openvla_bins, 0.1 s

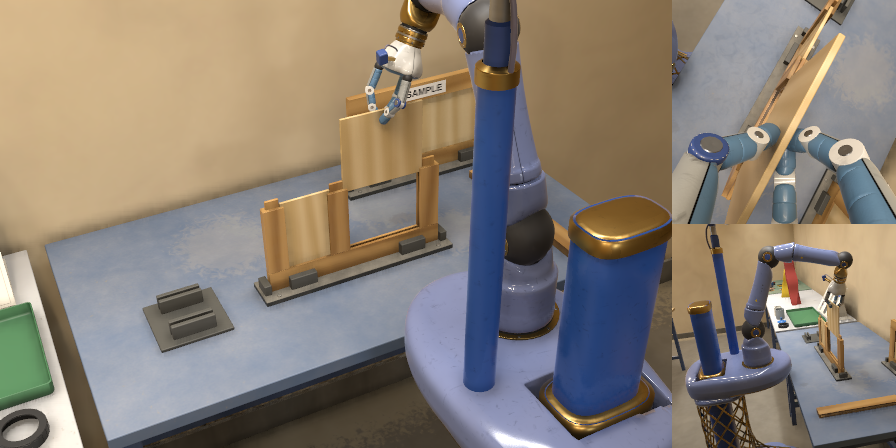R 90 -217 1709, -34 89 29, -45 -43 79, 2, tips 0 -12 146, 4 5 145, -7 5 145. Base. Camera 1106, -5 -84 -55

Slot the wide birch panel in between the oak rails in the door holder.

128 128 128 128 128 128 0 128 128 128 128 128 128 128 128 128 128 128 128
